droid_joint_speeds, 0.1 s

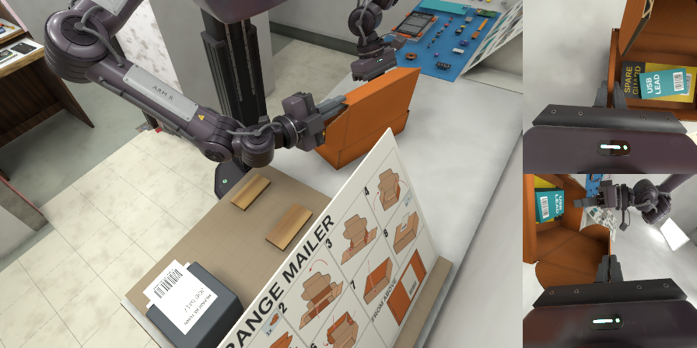R joints 81 51 -125 94 33 47 -38, 482 -44 183, 2 100 0, -43 1 90, 3. L joints 74 53 -99 125 -65 -44 152, 427 163 53, 44 -1 -90, -2 -100 0, 9. Torso joints 731. Base. Camera 877 -443 627, -58 28 -77, 55 83 -11

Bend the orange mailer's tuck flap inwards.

[-0.01, -0.01, 0.01, -0.01, 0.00, 0.00, 0.01, 0.85, 0.00, 0.00, 0.00, -0.01, 0.00, 0.01, -0.01, 1.00, -0.001, 0.000, 0.000, 0.00]
